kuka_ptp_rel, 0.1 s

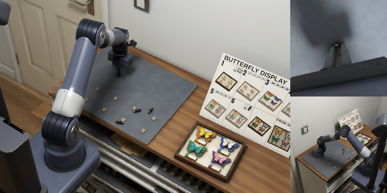R joints -13 57 65 0 57 9, 604 129 25, 1 0 -100, 7 -100 0, 15. Torso joints 527. Base. Camera -619 -777 1443, 59 37 -72, 55 -83 3

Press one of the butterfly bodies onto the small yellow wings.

GRIP(0.0)
